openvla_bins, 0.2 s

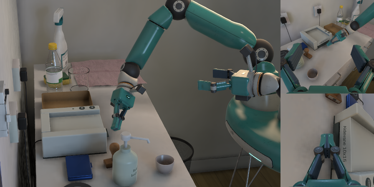R -82 110 1539, -19 83 -53, -69 -50 -53, 0. L 185 -41 1279, -85 -11 51, 51 -33 79, 96. Camera 804, 4 -90 -43

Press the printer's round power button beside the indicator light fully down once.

133 115 125 142 104 127 0 128 128 128 128 128 128 255
